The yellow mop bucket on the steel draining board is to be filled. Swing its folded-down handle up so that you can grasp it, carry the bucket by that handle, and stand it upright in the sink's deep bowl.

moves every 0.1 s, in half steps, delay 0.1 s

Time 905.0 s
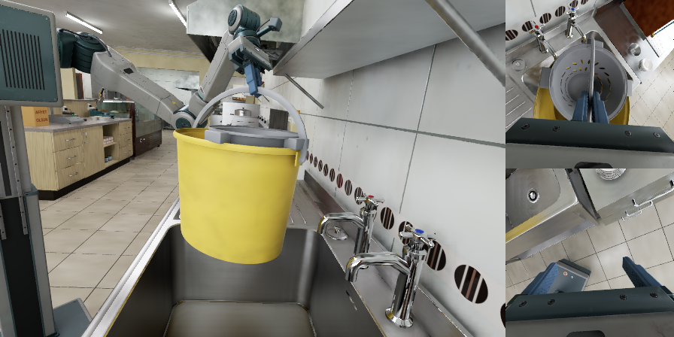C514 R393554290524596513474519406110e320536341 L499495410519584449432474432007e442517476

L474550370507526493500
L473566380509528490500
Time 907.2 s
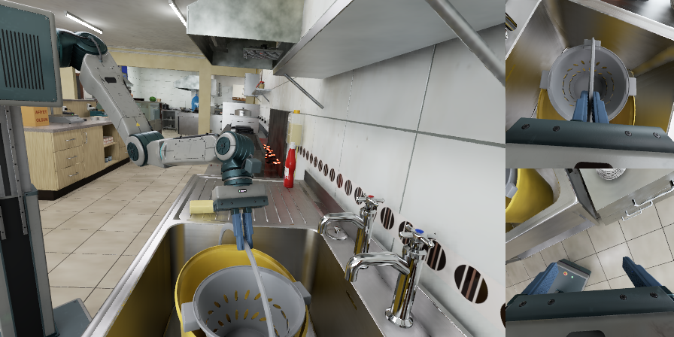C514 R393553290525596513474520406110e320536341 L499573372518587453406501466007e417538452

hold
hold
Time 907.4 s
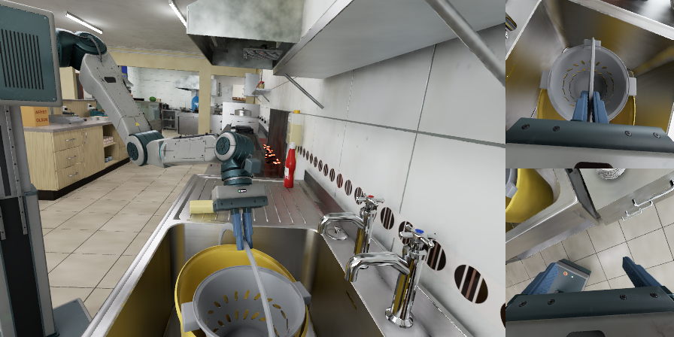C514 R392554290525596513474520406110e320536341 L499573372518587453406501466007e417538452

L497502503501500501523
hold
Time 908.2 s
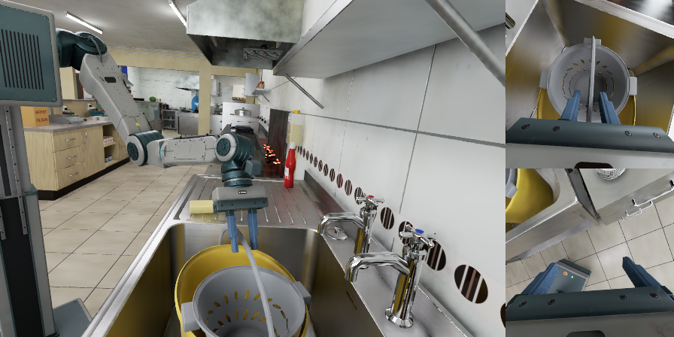C514 R393554290525596513474520406110e320536341 L499574372517587454406500466051e418538452

L492460515
L489438525
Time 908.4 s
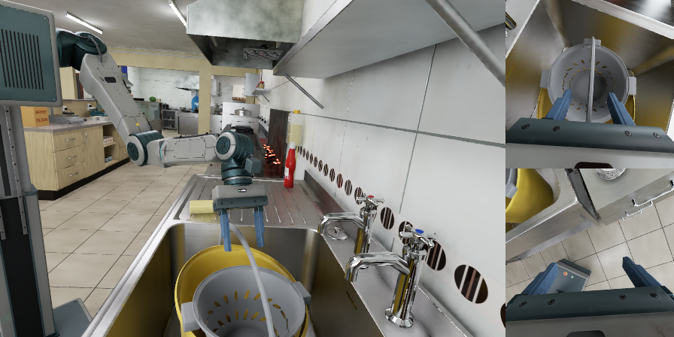C514 R393554290525596513474520406110e320536341 L499572372517587454406500466060e418538453

L485410535
L483386544
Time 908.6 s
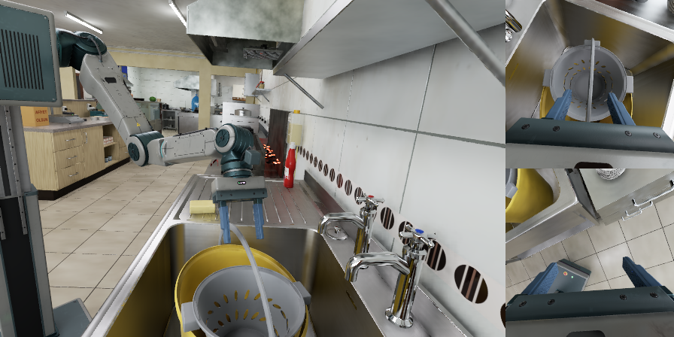C514 R393554290525596513474520406110e320536341 L498566375517587454406500466060e418539454

L480372549
L479370551
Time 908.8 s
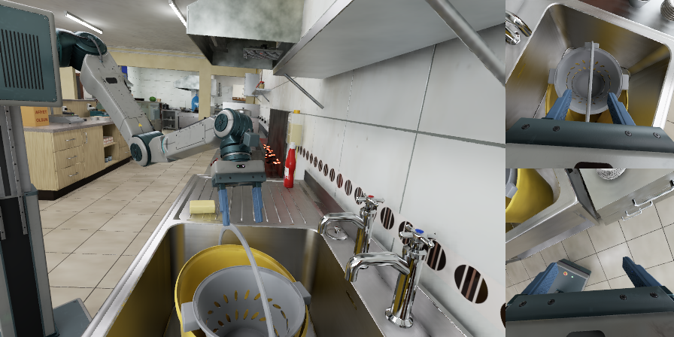C514 R393554290525596513474520406110e320536341 L497556378518587454406501466060e419539457

L482384545
L485404538
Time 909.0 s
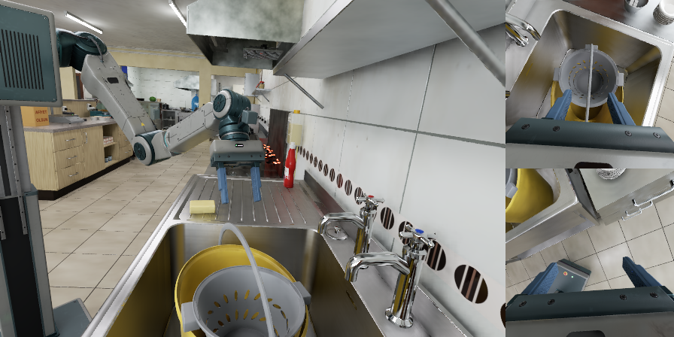C514 R393554290525596513474520406110e320536341 L495546382518587454406501466060e421538459

L489434525
L494462513
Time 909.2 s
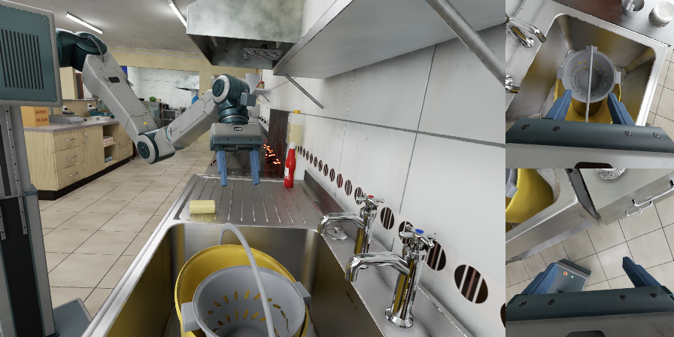C514 R393554290525596513474520406110e320536341 L494540385517587454406501466060e423537460

hold
hold
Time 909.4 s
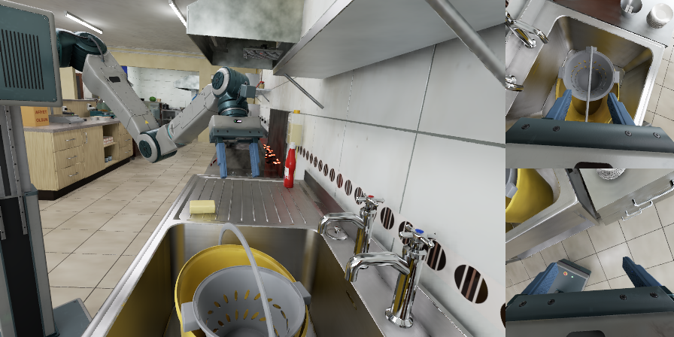C514 R393554290525596513474520406110e320536341 L494538385517587454406501466060e423536460

hold
hold
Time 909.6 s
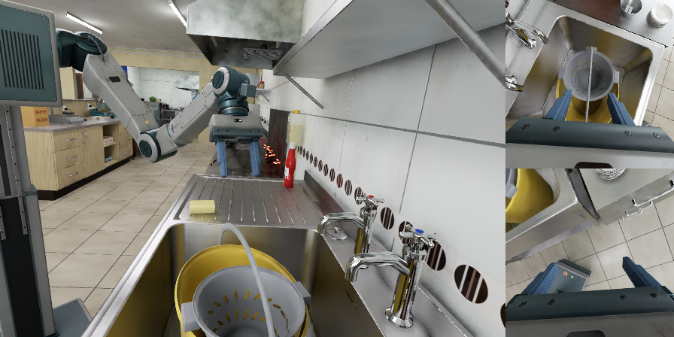C514 R393554290525596513474520406110e320536341 L494538385517587454406500466060e423536460

hold
hold
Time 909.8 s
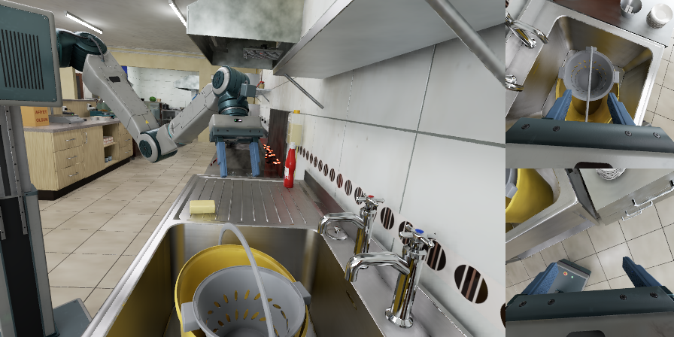C514 R393554290525596513474520406110e320536341 L494538385517587454406500466060e423536460

L500500503
hold
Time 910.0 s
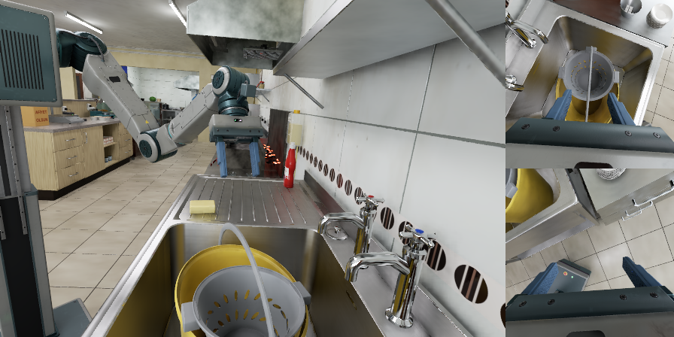C514 R393554290525596513474520406110e320536341 L494538385517587454406500466060e423536460

hold
hold
